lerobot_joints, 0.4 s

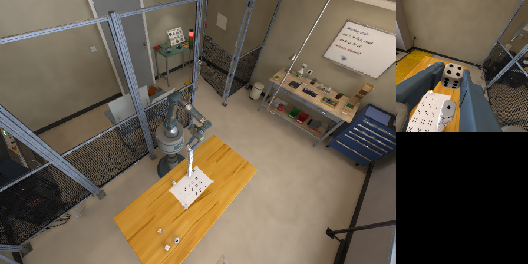R joints -11 5 108 -64 90 -64, 461 -142 695, 0 -91 -41, -100 1 -1, 37. Torso joints 381. Base. Camera 1011 -709 1926, -38 47 -79, 71 70 8
{"j1.pos": -10.6, "j2.pos": 5.2, "j3.pos": 107.8, "j4.pos": -63.6, "j5.pos": 89.8, "j6.pos": -64.1, "grip.pos": 41, "t1.pos": 381.1, "forward.pos": 0.0, "left.pos": 0.0, "turn_left.pos": 0.0}

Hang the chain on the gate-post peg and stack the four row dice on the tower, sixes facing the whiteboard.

{"j1.pos": -10.3, "j2.pos": 5.3, "j3.pos": 107.8, "j4.pos": -63.7, "j5.pos": 89.6, "j6.pos": -64.3, "grip.pos": 37, "t1.pos": 381.2, "forward.pos": -4.6, "left.pos": 32.1, "turn_left.pos": 0.1}
